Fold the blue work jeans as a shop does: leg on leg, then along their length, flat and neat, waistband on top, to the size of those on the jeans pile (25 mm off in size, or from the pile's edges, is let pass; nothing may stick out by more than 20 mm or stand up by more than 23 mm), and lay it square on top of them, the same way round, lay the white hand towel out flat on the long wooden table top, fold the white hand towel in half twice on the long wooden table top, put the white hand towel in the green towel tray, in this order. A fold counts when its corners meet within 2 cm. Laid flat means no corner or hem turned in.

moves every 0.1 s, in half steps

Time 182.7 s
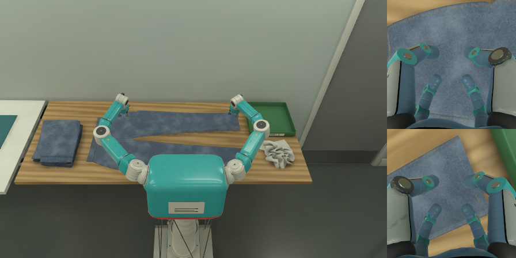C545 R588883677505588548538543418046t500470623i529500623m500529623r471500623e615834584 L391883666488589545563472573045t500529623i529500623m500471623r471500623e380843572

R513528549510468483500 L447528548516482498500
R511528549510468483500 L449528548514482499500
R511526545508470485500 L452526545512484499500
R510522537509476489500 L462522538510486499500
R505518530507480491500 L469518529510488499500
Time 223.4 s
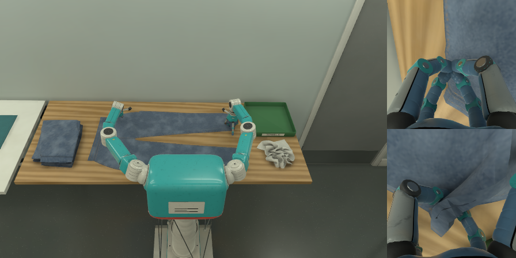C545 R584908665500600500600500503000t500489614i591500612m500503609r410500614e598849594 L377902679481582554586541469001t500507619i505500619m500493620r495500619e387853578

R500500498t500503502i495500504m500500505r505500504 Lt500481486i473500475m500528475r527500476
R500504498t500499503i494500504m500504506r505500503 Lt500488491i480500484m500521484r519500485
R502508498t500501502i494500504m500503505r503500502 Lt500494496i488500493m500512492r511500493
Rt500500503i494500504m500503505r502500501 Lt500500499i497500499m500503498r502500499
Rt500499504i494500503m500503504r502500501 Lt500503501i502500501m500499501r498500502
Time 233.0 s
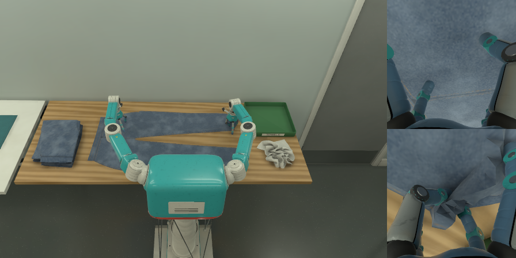C545 R584907666500600501600500503000t500493620i578500621m500506619r425500622e598848594 L382900654501600500582500558083t500551623i596500608m500454623r405500610e394849583

L502500500500464502500t500484499i498500502m500522496r501500501
L502500498500464502500t500498500i501500499m500499500r499500499
L500502498500466500500
L502502500500466500500
L500502500500464500500r498500498
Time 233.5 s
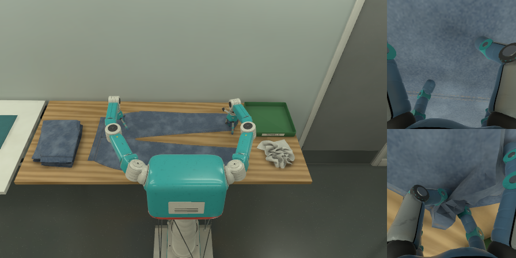C545 R584907666500600501600500503000t500493620i577500621m500506619r425500622e598848594 L383901654500600500558500581077t500546623i595500609m500456623r405500610e394849583

L500502500500464500500
L502502498500464500500
L502502498500464500500
L500504500500464500500
L500506500500466500500
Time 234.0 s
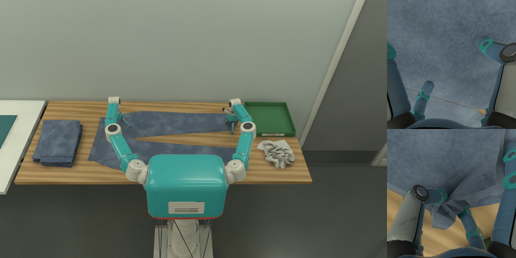C545 R584907666500600501600500503000t500493620i577500621m500506619r425500622e598848594 L383903654501600500527500596079t500547623i595500609m500454623r405500610e394850583

L502508500500468502500
L500508498500468502500
L500508498500474500500
L500506498500480500500
L502502500500486500500
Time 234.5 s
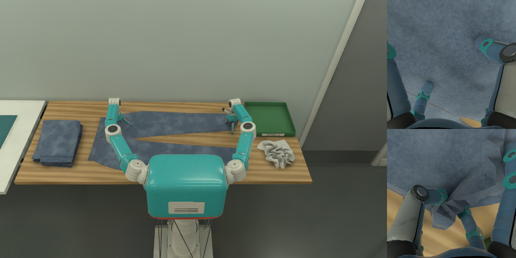C545 R584907666500600501600500503000t500493620i577500621m500506619r425500622e598848594 L383906654500600500502500600079t500547623i595500609m500454623r405500610e393851583

L502500500500490500500
hold
hold
hold
L500500498
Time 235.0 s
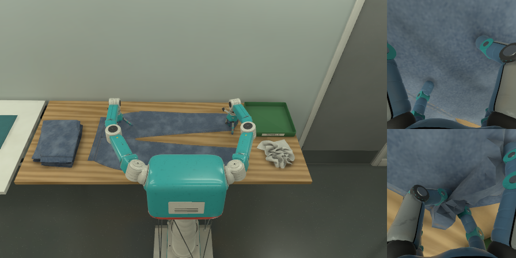C545 R584907666500600501600500503000t500493620i577500621m500506619r425500622e598848594 L383906654500600500497500600079t500547623i595500609m500454623r405500610e394851583

L500502498
L500504500
L502504500
L502506500
L500506500
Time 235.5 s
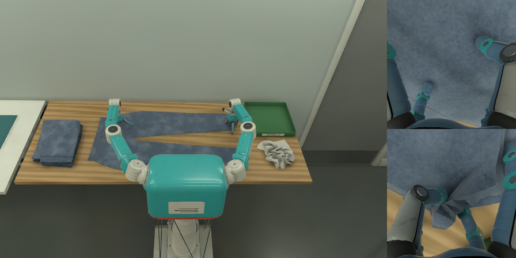C545 R584907666499600501600500503000t500493620i577500621m500506619r425500622e598848594 L383907654500600500497500600080t500547623i595500609m500453623r405500610e394852583

L500506500
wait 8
Lt500499500i501500499m500502500r499500499
Lt500492499i499500500m500512499
Lt500485498i497500502m500521497r502500502
Lt500483497i495500504m500524496r505500504
L500506498t500487498i495500504m500518497r506500505
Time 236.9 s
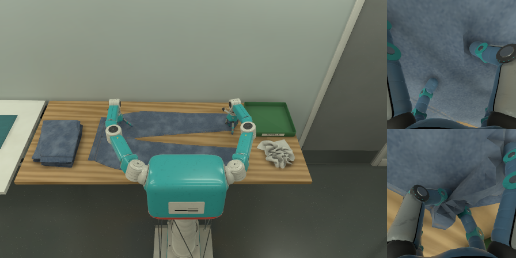C545 R584907666499600501600501503000t500493620i578500621m500506619r425500622e598848594 L383908654500600500497500600054t500536622i590500614m500468621r408500612e394852583

Lt500492499i496500503m500508499r506500505
L500504496t500496501m500501502r505500504
Li499500500m500498502r502500502
L500506496i501500499m500497502r499500499
Lt500498501i503500498r497500498
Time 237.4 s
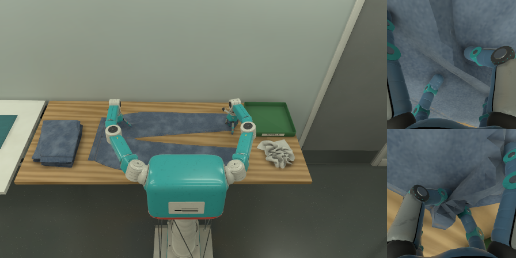C545 R584907666499600501600501503000t500493620i577500621m500506619r425500622e598848594 L383908655500600501497499600041t500530622i586500617m500475621r414500617e393852583

Lt500499501i502500498r496500497
Lt500503501i503500498m500493502r496500497
Lt500508501i506500495m500488502r496500497
Lt500511501i508500493m500485502
Lt500511501i504500496m500485502
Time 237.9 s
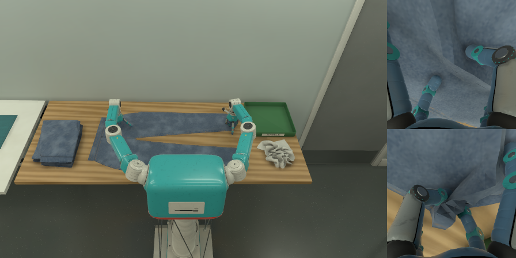C545 R584907665499600501600501503000t500493620i577500621m500506619r425500622e598848594 L383908654500600501497499600051t500534622i592500612m500469622r408500613e393852583

L500506498t500510501m500486501r497500497
Lt500508501m500487501r497500497
Lm500487501r497500497
Lt500504501m500490502
Li505500496m500493502
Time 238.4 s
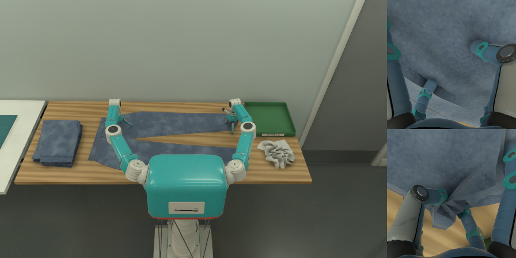C545 R584907666499600501600501503000t500493620i577500621m500506619r425500622e598848594 L383907654500600500497500600065t500540623i591500613m500461622r408500612e394852583

Lt500497500i504500496m500505500
Lt500491499i501500499m500514498r499500499
L500506498t500484496i498500502m500523494r501500501
Lt500479494i496500503m500528490r503500503
Lt500484496i496500503m500519494r504500503
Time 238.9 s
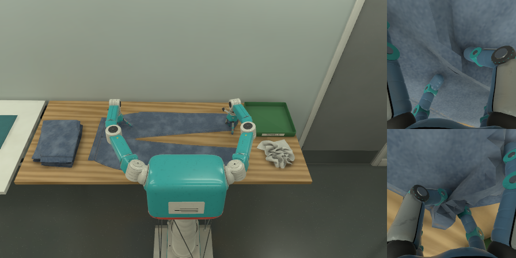C545 R584907666500600501600500503000t500493620i577500621m500506619r425500622e598848594 L383908654500600500497500600031t500526620i590500614m500481618r410500614e394852583

Lt500493499i495500503m500505500r504500503
L500502498t500499502i495500504m500496504r504500503
L498504498t500501503i495500503m500494505
Lt500502503m500494504r501500501
L500506496i499500500r499500499
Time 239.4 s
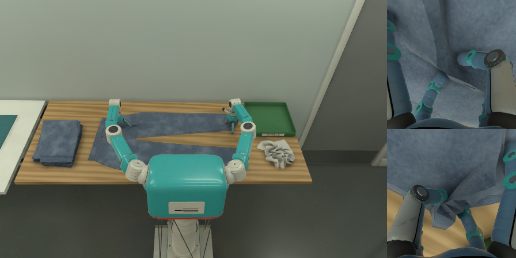C545 R584907666499600501600501503000t500493620i577500621m500506619r425500622e598848594 L383908655500600500497500600022t500520620i583500618m500484620r414500617e394852583

Lt500501502i502500499r497500498
Lt500505502i505500496m500494502
Lt500510502i510500493m500488503r491500493
Lt500513503i509500493m500485503r494500495
L498506498t500514503i508500493m500485503
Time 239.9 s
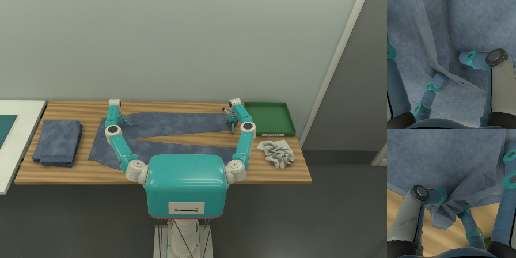C545 R584907665499600501600501503000t500493620i577500621m500506619r425500622e598848594 L383908654500600500497500600032t500524621i592500612m500478621r409500613e393852583

Lt500513502m500485502r497500497
L500508498t500511502m500486502
Lt500510502m500487502
L500506498t500504502m500496502r494500495
Lt500496500i500500501m500507499r495500496
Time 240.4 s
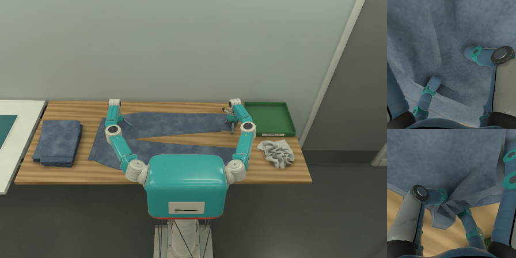C545 R584907665499600501600501503000t500493620i577500621m500506619r425500622e598848594 L383908654500600500497500600046t500530622i596500608m500470622r409500613e394852583

Lt500489497i498500502m500517495r498500498
L500506498t500485495i495500504m500522492r503500503
Lt500486495i495500504m500519492r506500504
Lt500493499i495500504m500508498r505500504
L500502498t500499502i495500504m500499503r506500504
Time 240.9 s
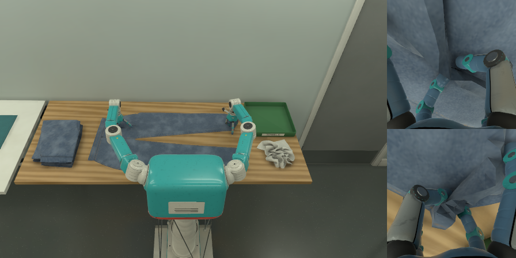C545 R584907666500600501600500503000t500493620i577500621m500506619r425500622e598848594 L383908654500600500497500600011t500516618i591500612m500492615r411500614e394853583

L500502498t500502503i495500504m500494505r506500504
L500504498i494500504m500494505
L500506498t500502502i494500504r504500502
Lt500501502r501500501
Lt500504502i502500499m500494502r496500498
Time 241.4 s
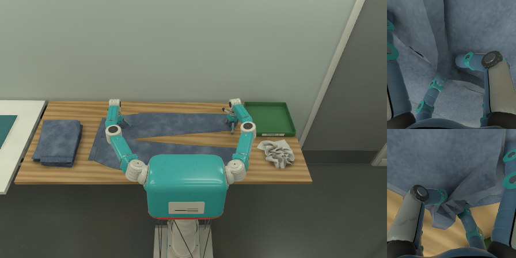C545 R584907666499600501600501503000t500493620i577500621m500506619r425500622e598848594 L383908654500600500497500600015t500516620i584500618m500487620r417500618e394853583

Lt500508503i509500493m500489503r490500493
Lt500511503i510500492m500487503
L500506498t500511503i510500492m500487503
Lt500511503i506500496m500487503r496500497
L500506498t500511503m500488503
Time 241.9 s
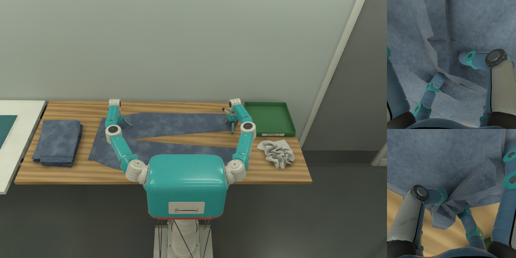C545 R584907665499600501600501503000t500493620i577500621m500506619r425500622e598848594 L383908654500600500497500600030t500522621i596500609m500478621r409500613e394852583

Lt500510504m500488504
Lt500504502m500496502r496500496
L500506500t500492498i499500500m500513496r498500498
Lt500481492i497500502m500527487r501500501
L500506498t500477488i495500504m500531481r503500503
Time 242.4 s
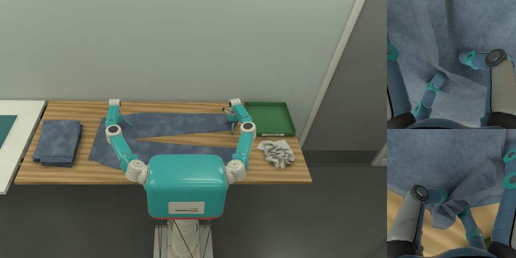C545 R584907666499600501600501503000t500493620i577500621m500506619r425500622e598848594 L383908654500600500497500600028t500522621i593500611m500480621r407500612e394852583

Lt500483491i495500504m500522486r505500504
Lt500493498i496500503m500508498r505500504
L500502500t500499501m500501502r505500503
Lt500500502i498500502m500498504r504500503
L500504498t500499502m500498504
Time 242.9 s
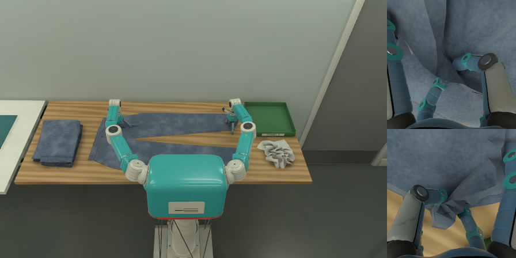C545 R584907666499600501600501503000t500493620i577500621m500506619r425500622e598848594 L383908654500600500497500600003t500512618i587500617m500495616r414500617e394853583

L500506498t500499503m500497505r504500502
Lt500499501i501500499m500498503r502500501
L500506498t500502502i504500497m500495503r497500498
Lt500507502i506500495m500490503r491500493
Lt500510504i511500491m500488504r492500494
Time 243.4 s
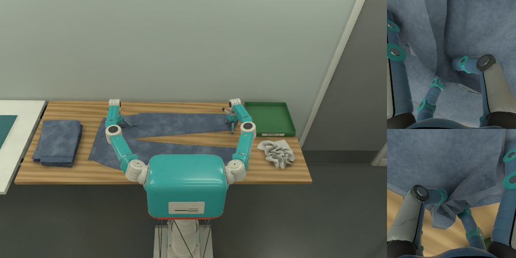C545 R584907666499600501600501503000t500493620i577500621m500506619r425500622e598848594 L383908654500600500497500600007t500511620i585500618m500490620r412500615e394853583

Lt500511504i510500492m500488504r495500496
L500506498t500511504i509500493m500488504
Lt500511504i506500495m500488504r496500497
Lt500511504i506500495m500488504r497500497
L500506498t500504502i503500497m500496502r496500496
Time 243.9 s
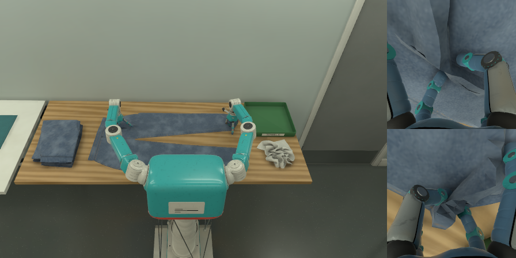C545 R584907665499600501600501503000t500493620i577500621m500506619r425500622e598848594 L383908654500600500497500600023t500518622i595500610m500482622r407500612e394852583

Lt500496499i500500499m500507498r498500498
Lt500488495i497500503m500517492r504500503
L500506500t500484492i495500504m500523487
Lt500483490i495500504m500523484r505500504
Lt500489494i494500505m500516489r505500504
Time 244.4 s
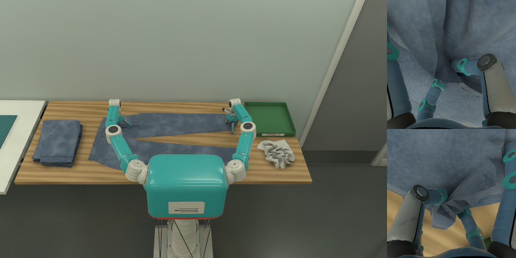C545 R584907666500600501600500503000t500493620i577500621m500506619r425500622e598848594 L383908654500600500497500600002t500509618i590500613m500494617r409500613e394853583

L500502498t500492496i495500503m500513492r506500504
L500504498t500494497i497500502m500510494
Lt500495498m500508496r506500504
L500506498t500497500i495500503m500504499r506500503
Lt500496500i496500503m500505499r506500503
